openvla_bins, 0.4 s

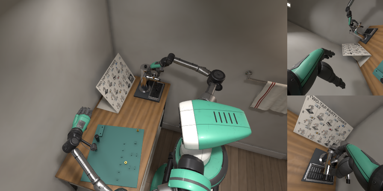R 80 -159 1514, -2 64 77, -87 -39 30, 41, tips 16 19 124, 24 74 125, 6 74 125, -10 39 63, -22 40 58. L -323 139 1084, -26 3 97, -40 91 -13, 96, tips 15 12 123, 21 -106 124, 4 -106 125, -13 -107 122, -28 -104 102. Base. Camera 2084, 2 -65 -76

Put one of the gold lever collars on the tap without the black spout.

127 125 124 129 102 97 107 127 128 128 128 128 128 128 128 128 128 129 129 128 127 128 128 128 128 128 128 128 255 128 128 128 128 128 128 128 128 128 128 128 128 128 128 128 128 128 128
